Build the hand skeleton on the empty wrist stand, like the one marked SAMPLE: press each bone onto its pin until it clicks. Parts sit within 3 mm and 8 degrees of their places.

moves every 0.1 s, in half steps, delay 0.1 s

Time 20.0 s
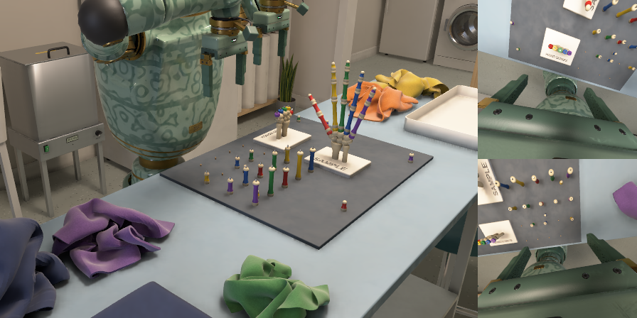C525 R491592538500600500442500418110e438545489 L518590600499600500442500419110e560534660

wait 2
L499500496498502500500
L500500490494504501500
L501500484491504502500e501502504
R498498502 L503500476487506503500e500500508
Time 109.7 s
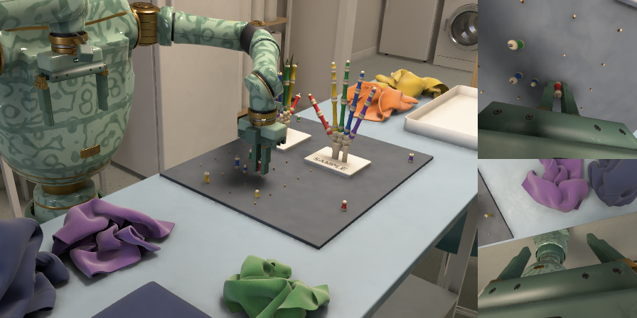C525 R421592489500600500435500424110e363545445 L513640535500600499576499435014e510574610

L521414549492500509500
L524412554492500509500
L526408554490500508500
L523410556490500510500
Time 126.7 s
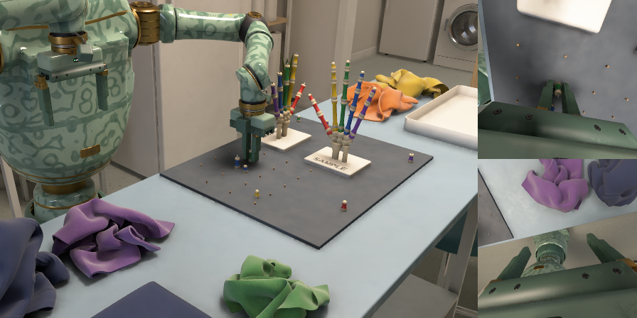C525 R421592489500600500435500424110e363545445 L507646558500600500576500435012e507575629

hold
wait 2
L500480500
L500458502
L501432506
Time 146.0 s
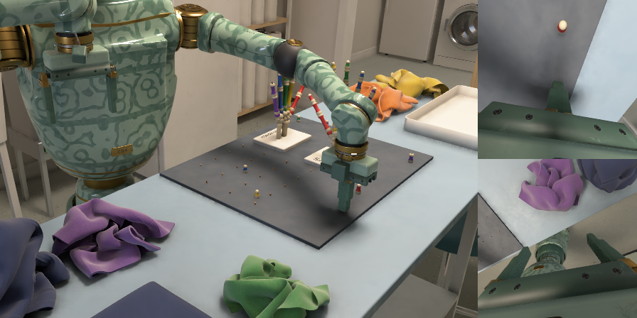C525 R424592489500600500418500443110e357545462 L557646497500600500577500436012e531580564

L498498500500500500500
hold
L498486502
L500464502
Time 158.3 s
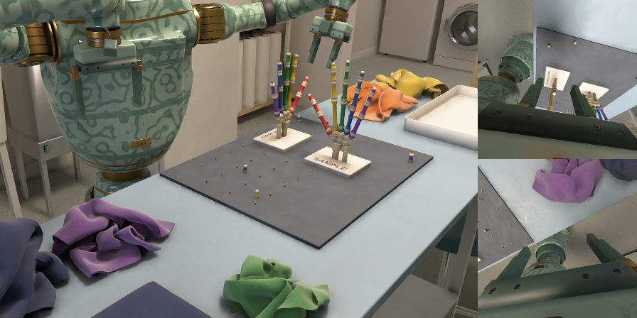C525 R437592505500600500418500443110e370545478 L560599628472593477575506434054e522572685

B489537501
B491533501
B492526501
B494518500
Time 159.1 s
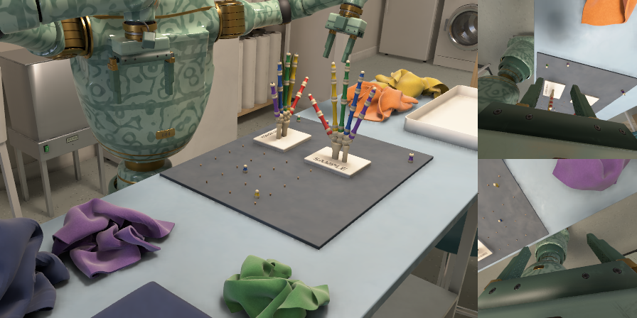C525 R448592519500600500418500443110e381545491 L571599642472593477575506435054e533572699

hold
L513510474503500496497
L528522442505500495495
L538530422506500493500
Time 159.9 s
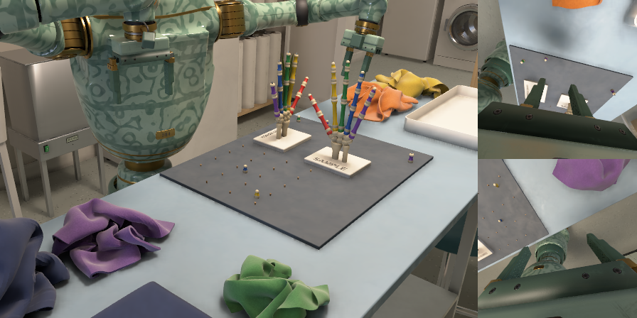C525 R448592519500600500418500443110e381545491 L584609617480597484576505435046e551570682

L547534410506498489495
L547534410506500489500
L545534409506500489497e543486411
L547534410506500489500e536484403
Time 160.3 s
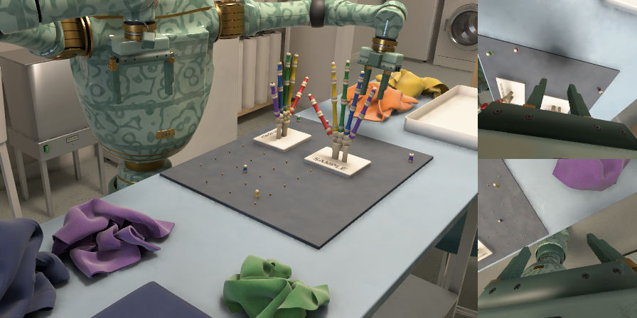C525 R448592519500600500418500443110e381545491 L594618597486599490576504435038e561567663

L547532410506500489497e529494400
L547534410506500489500e522500394
L547536410507500487497
L547536412507500487500
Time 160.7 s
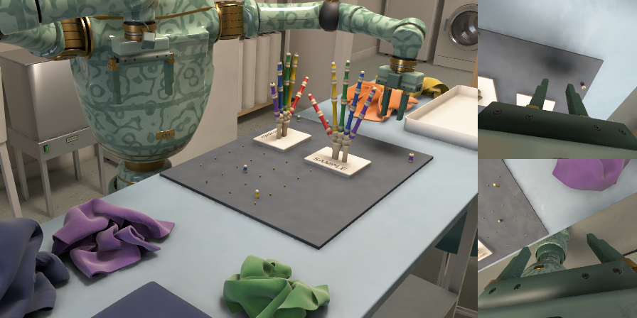C525 R448592519500600500418500443110e381545491 L605625577494600496576502435032e567566639

L543538417507500487500
L534536435504500491500
L522532460501500494500
L511518484
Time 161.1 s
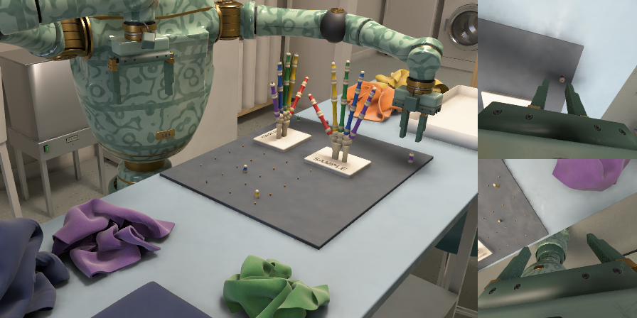C525 R448592519500600500418500443110e381545491 L612633563499600500576501436032e565570618

L503506495
L500500500
hold
hold
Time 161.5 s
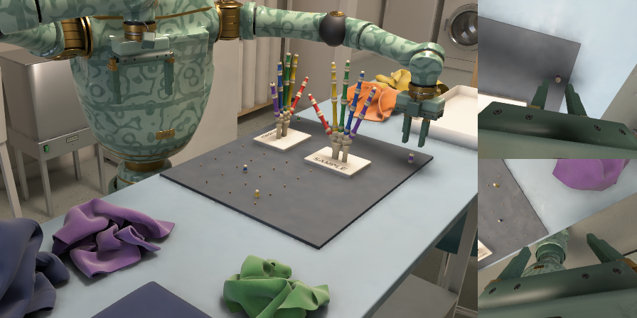C525 R448592519500600500418500443110e381545491 L613634562500600500576500435032e565571617

L500526498500500500497
L501550496500500500493
L501554496
L500542498500500498500
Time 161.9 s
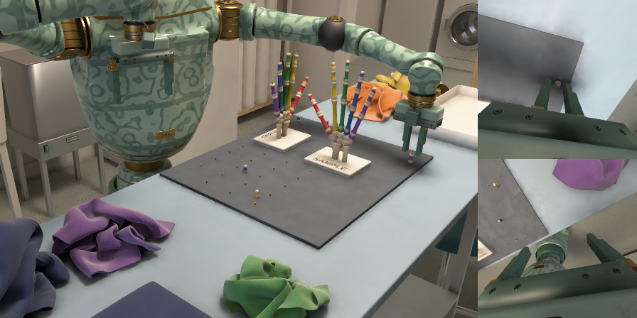C525 R448592519500600500418500443110e381545491 L613643561499600500576500435025e564575614

L498522500
L498506502
hold
hold
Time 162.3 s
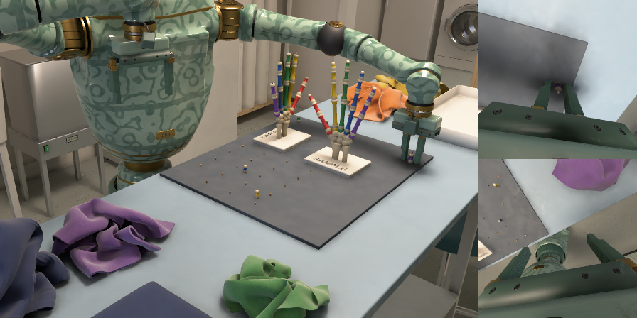C525 R448592519500600500418500443110e381545491 L613646562500600500576500436025e564577614

hold
L500498500500500500475
hold
hold
hold
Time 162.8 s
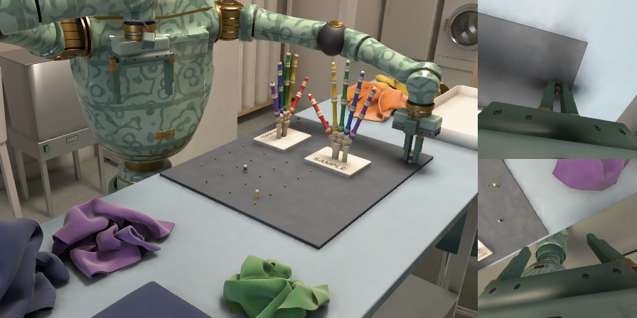C525 R448592519500600500418500443110e381545491 L613646561500600500576500436012e564577614

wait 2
L500482500
L500460500
L498432502
L498410502502500500500
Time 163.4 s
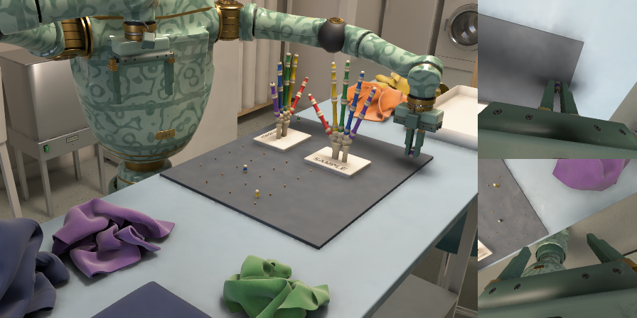C525 R448592519500600500418500443110e381545491 L613637561501600500576499435012e564572615

L498398502
L496394501502500498500
L487394503
L472396507504500499500
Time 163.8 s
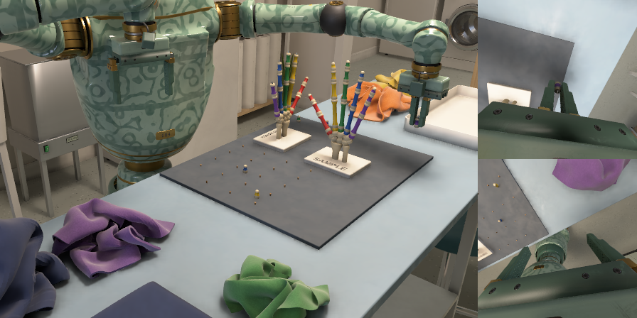C525 R448592519500600500418500443110e381545491 L612615562502600501576499435012e565561618

L453404509504500499500
L436414512505500497500
L426424513507500497500
L418432514507500497500
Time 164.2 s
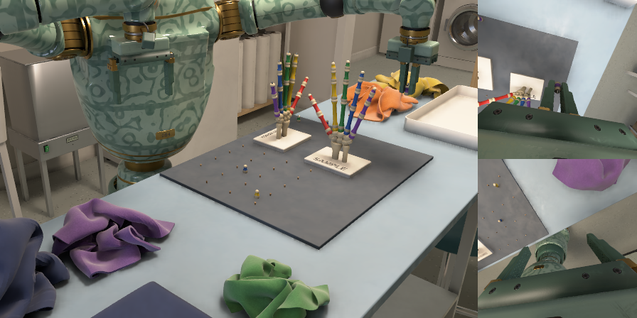C525 R448592519500600500418500443110e381545491 L597593564506600505576499435012e564550626

L414434513507500497500
L413436515506500499500
L411440515506500499500
L405448515507500497500
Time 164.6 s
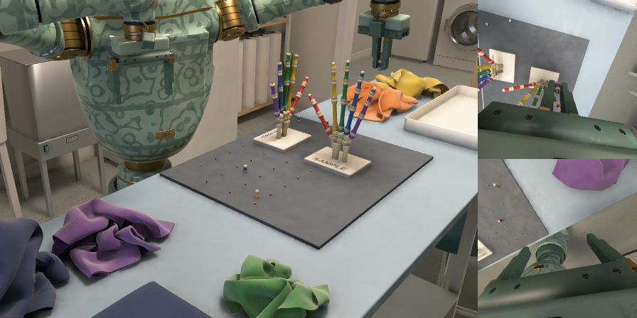C525 R448592519500600500418500443110e381545491 L581581567508599509576499435012e562542632

L401458517507500497500
L399468516507498497500
L394480517507498497500
L392494517507500497500
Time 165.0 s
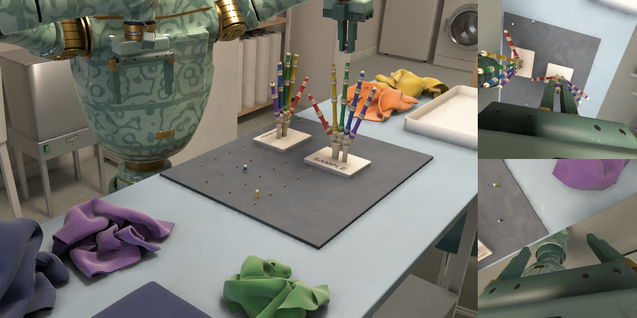C525 R448592519500600500418500443110e381545491 L559574570512598513577499436012e560537634

L394510519507500497500
L396522518507500497500
L394530517507500497500
L396536518507500497500
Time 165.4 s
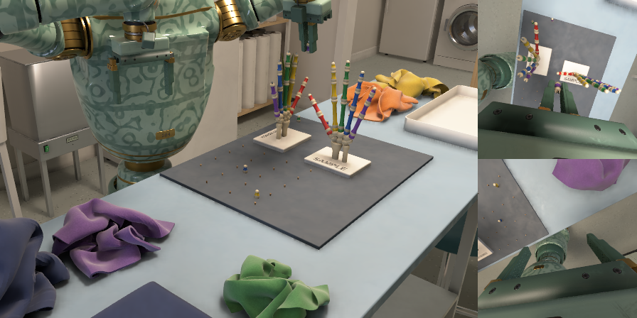C525 R448592519500600500418500443110e381545491 L536578574516597518576499435012e560537629

L406546520507500497500e503526444
L418556522507500497500e505540438
L449556520507498497500
L479548514504498499500
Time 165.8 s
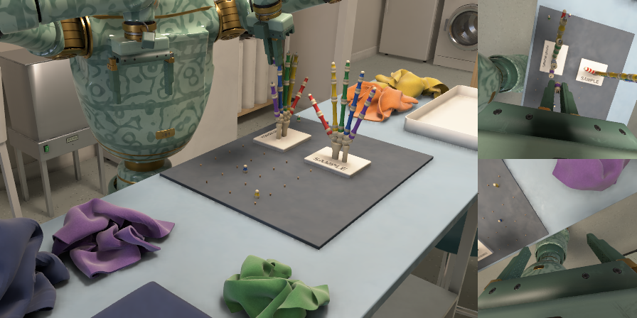C525 R448592519500600500418500443110e381545491 L520589578520595523576499436012e560544617

L494528509502500500500
hold
hold
hold
hold
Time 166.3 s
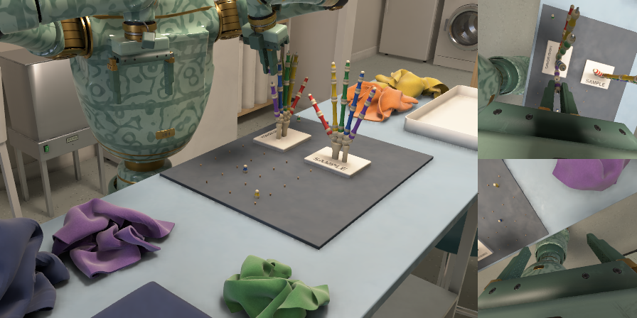C525 R448592519500600500418500443110e381545491 L519593579520595523576500436012e561546617

L500512502502500500500
L501522506502500498500
L503522507
L503520507
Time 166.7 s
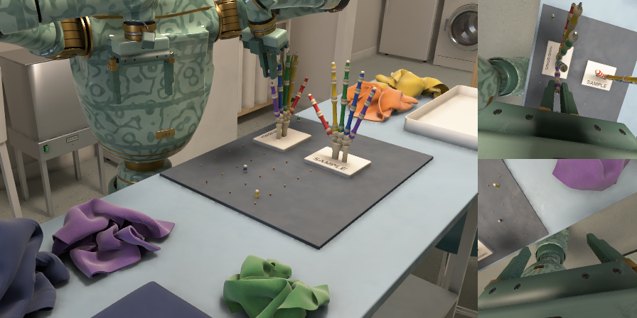C525 R448592519500600500418500443110e381545491 L520597580520595525576500436012e562548616

L503520507
L503516505
L501510504
hold
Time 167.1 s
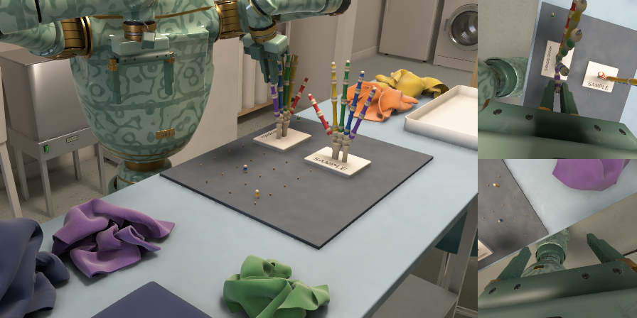C525 R448592519500600500418500443110e381545491 L520599581521595524576500436012e562550617

hold
L500500500500500500500
hold
L500500502
hold
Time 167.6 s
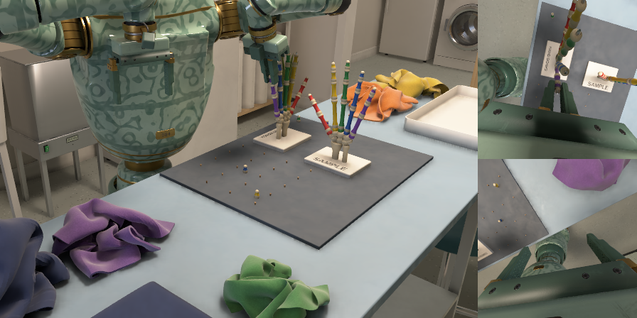C525 R448592519500600500418500443110e381545491 L520599581521595524576500436012e562550617

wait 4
L500500500500500500520
hold
hold
hold
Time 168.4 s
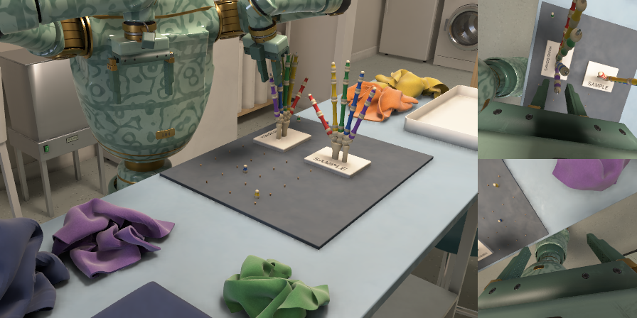C525 R448592519500600500418500443110e381545491 L520600581521595524576500435032e562550617

L500498502500500500522
L498490500
L495478497
L495458495
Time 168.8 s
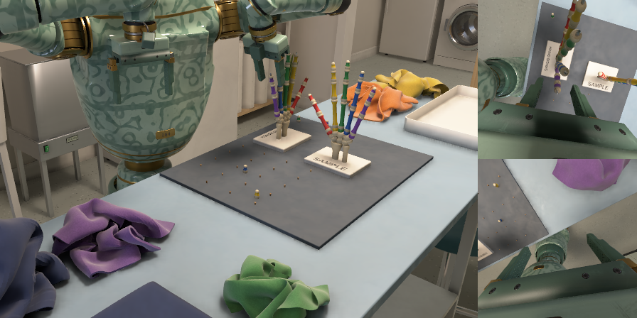C525 R448592519500600500418500443110e381545491 L520598580521595524576500435054e562549617

L496438497
L498436502
L500450502
L502470500
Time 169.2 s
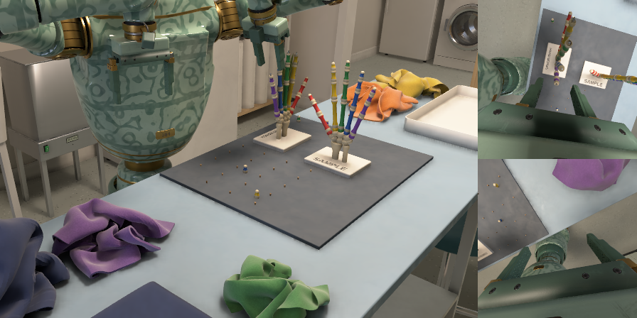C525 R448592519500600500418500443110e381545491 L519585580521595524576500436054e559540618

L500488500
hold
hold
hold
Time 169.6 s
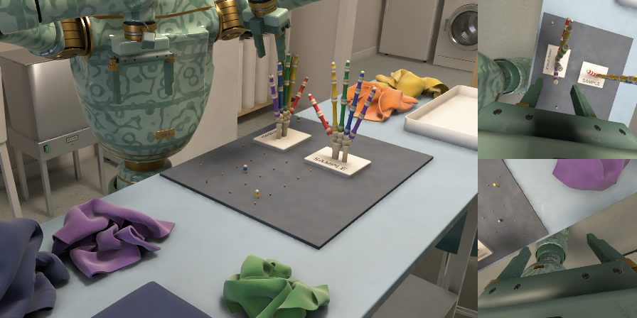C525 R448592519500600500418500443110e381545491 L519583580521595524576500436054e559539618

B499498502
B497491507
B494482513
B491474518
B489467524
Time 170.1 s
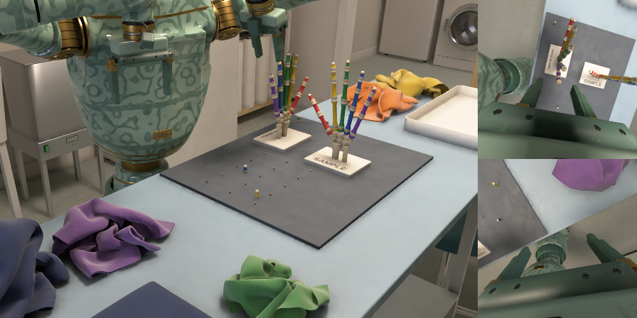C525 R445592518500600500420500440110e379545487 L515584581520595525578500438054e551539621

B488461529
B486456531
B485453534
B485453534
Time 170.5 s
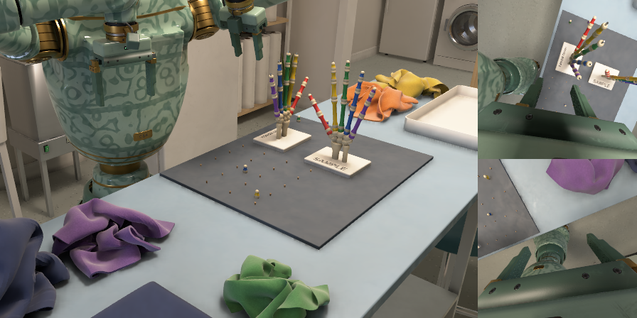C525 R436592514500600500426500433110e373545477 L500584583518595527584500445054e532539627

B485454533
B486457531
B487460529
B489467524
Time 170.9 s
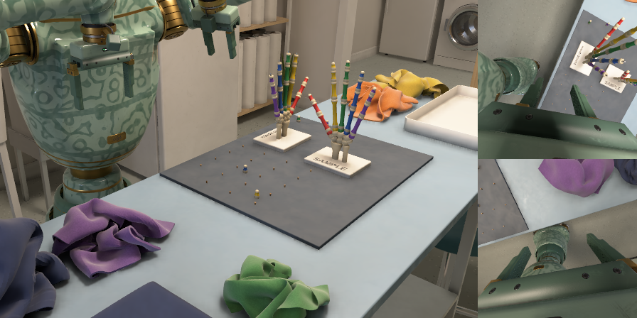C525 R427592509500600500433500426110e368545467 L483584584515595528589500454054e512539631

B492474518
B494482513
B497492507
hold
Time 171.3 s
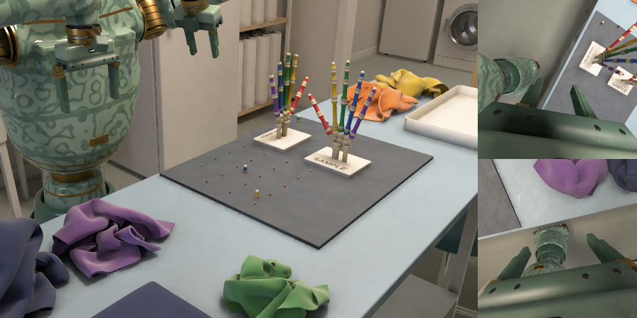C525 R422592506500600500436500423110e366545462 L475583584514595529591500458054e503539632

hold
hold
hold
hold
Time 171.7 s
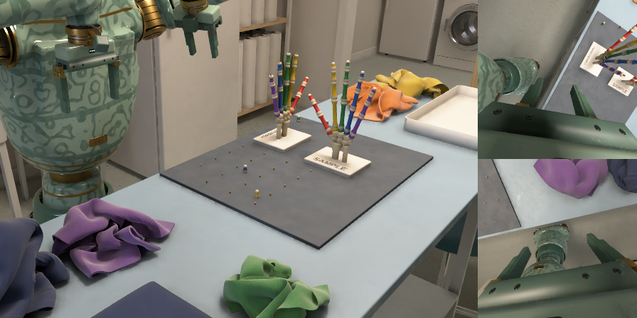C525 R422592506500600500436500423110e366545462 L475583584513595529591500458054e503539632

hold
L511516474498502502497
L523534446495506503500
L533548429493508505500
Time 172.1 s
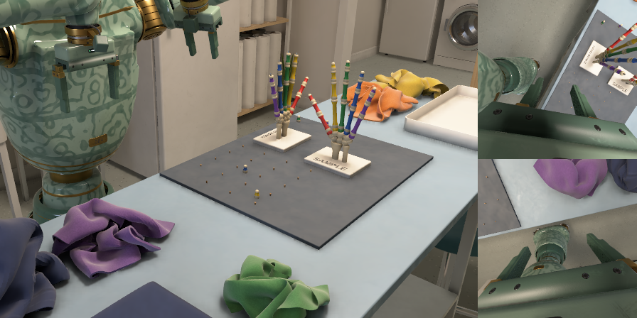C525 R423591507500600500436500423110e366545462 L477586580513595528590500457051e504541628

L537554420491508504495
L539556416489508504500
L538556414489510506500
L538556414489510506500
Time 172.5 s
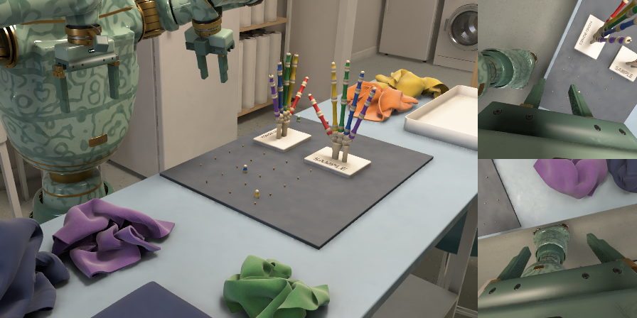C525 R423592507500600500436500423110e366545462 L485598563510597522588502452046e506549618

L540558414489510504495
L540556414489510504500
L538556414489510504497
L538556414489508504500
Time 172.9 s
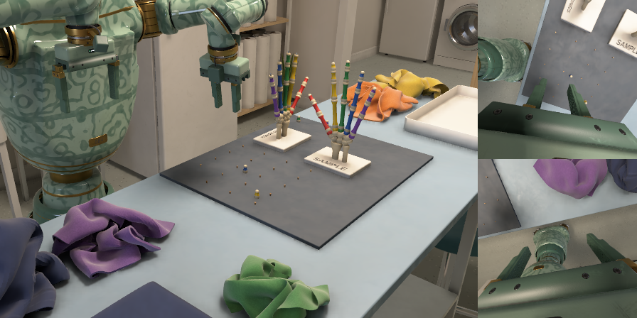C525 R423592507500600500436500423110e366545462 L494611544507599514584502446038e505557606

L540556414487508503497e486550446
L540556414487510503500
L539556416489510504497
L538558416489510504500
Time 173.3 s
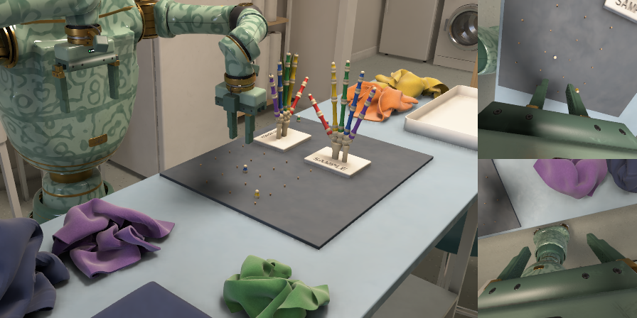C525 R423592507500600500436500423110e366545462 L502623525503600507580502440032e500567593

L535558419487510503500
L528550440491508502500
L517540465
L508522483
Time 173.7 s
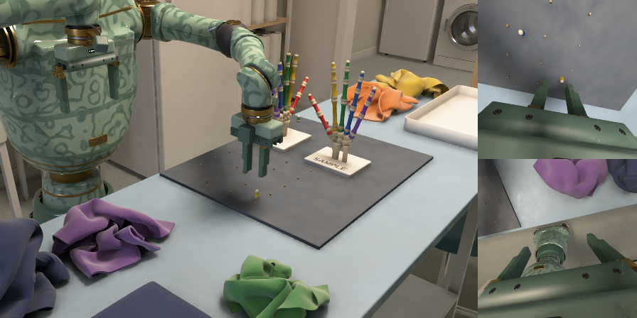C525 R423592506500600500436500423110e366545462 L509635510499600501576501435032e492574580

L503506495
hold
hold
hold
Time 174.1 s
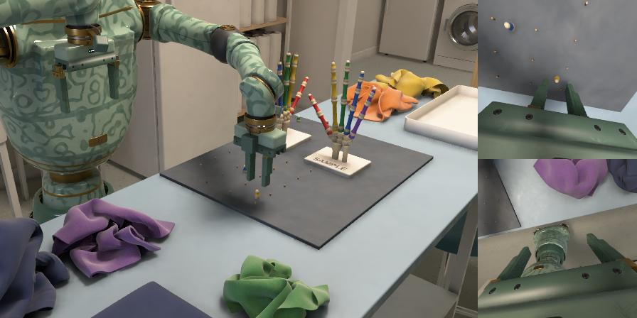C525 R423592507500600500436500423110e366545462 L510637509500600500576500435032e491575579

L498520500498500500497
L496540499498498500493
L498542500
L500532500
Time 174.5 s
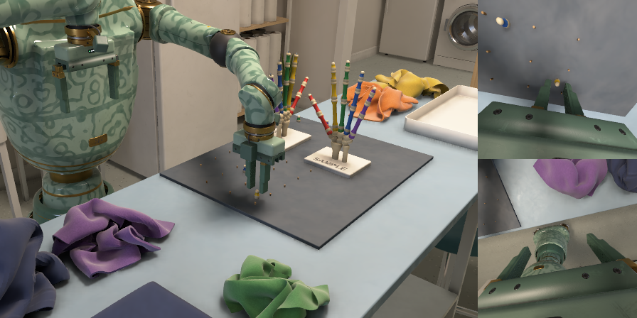C525 R423592507500600500436500423110e366545462 L509644509500600500577500436025e490579579

L500518502
hold
hold
hold
L500498500500500500475
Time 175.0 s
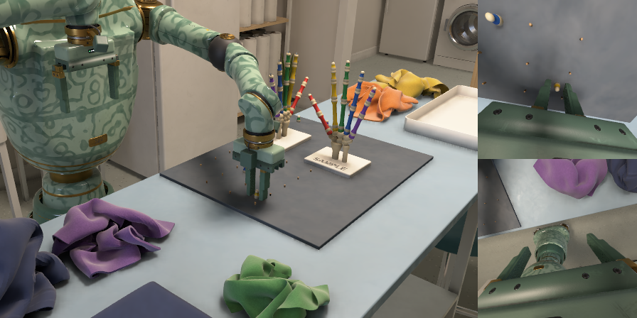C525 R423592507500600500436500423110e366545462 L509646509500600500577500436025e490580579

hold
hold
hold
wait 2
L498482502
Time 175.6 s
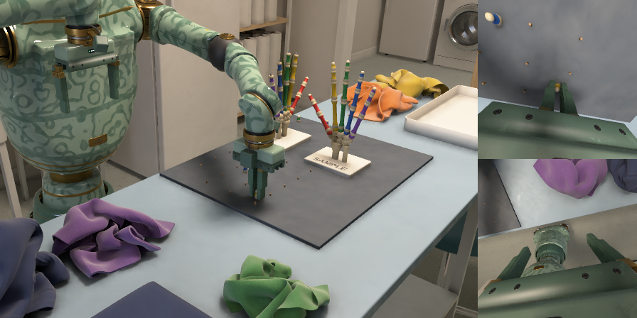C525 R423592507500600500436500423110e366545462 L510646509500600500577500436011e490580578

L499462504
L507438524
L513424546498500502500
L518416561497502504500
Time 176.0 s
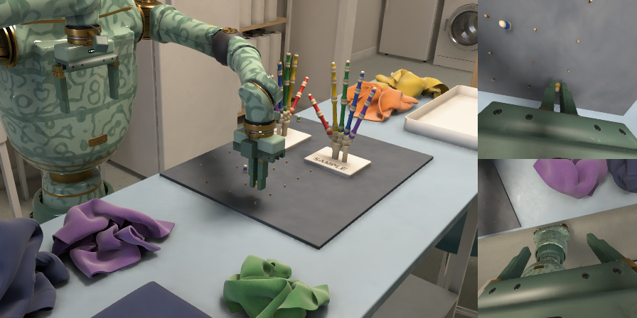C525 R423592506500600500436500423110e366545462 L511636512501600499577499436011e496573586

L519414567499500504500
L519414567499500504500e535460570
L517414567499500504500
L519414567499500504500
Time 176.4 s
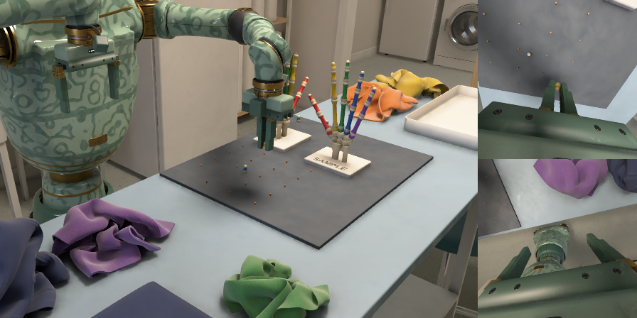C525 R423592506500600500436500423110e366545462 L515618526499600497577499436011e504563602

L521414568497500504500
L521416569
L522418572500500502500
L521424576499502504500
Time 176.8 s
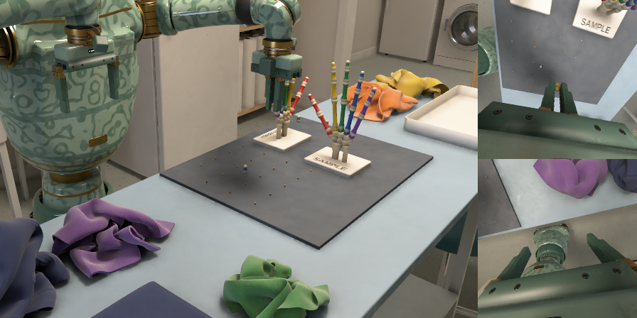C525 R423592507500600500436500423110e366545462 L519599541497600495577499436011e507554617

L524428580
L527436587497500504500
L526446591497500504500
L529456596497500504500
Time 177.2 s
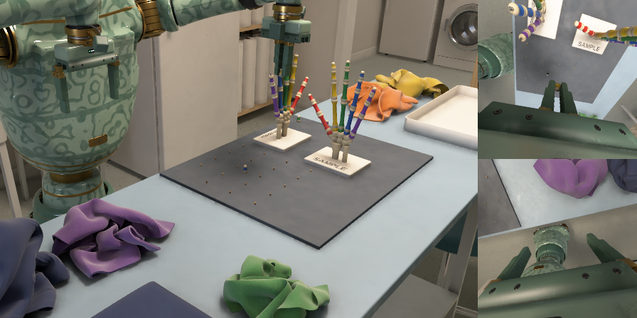C525 R423592507500600500436500423110e366545462 L526583562495600492576499435011e506547633

L531466600497500504500
L532476602497500504500
L532484604499500504500
L532490604499500504500
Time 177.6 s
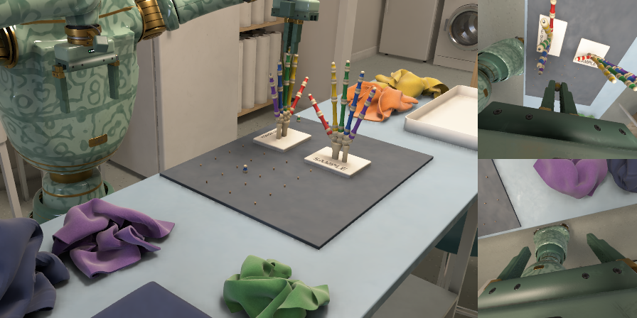C525 R423592507500600500436500423110e366545462 L532578584492599489576499436011e503547650

L531496600497500504500
L522504580
L516512554500502502500
L507510526
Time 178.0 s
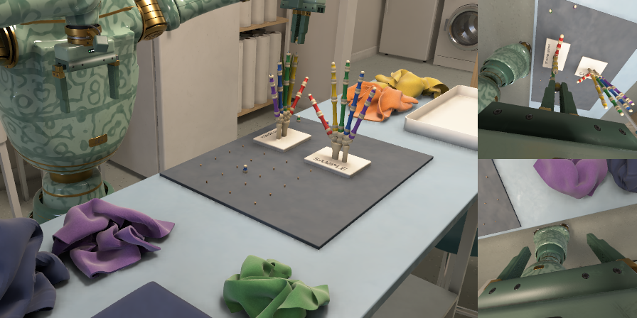C525 R423592507500600500436500423110e366545462 L537578601490599487576500435011e499549661

hold
hold
hold
hold
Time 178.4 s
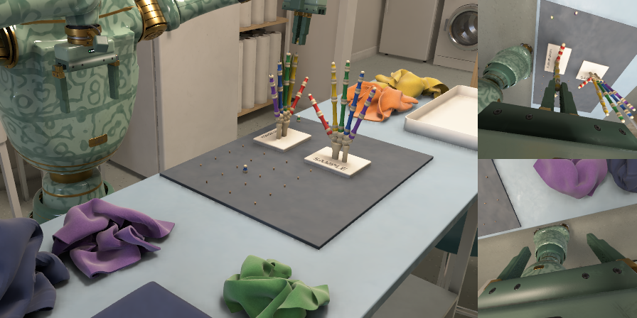C525 R423592507500600500436500423110e366545462 L538579602490599488576500435011e499549661

L499500496505498505500
L497502493509498508500
L495508493505500505500
L496512497
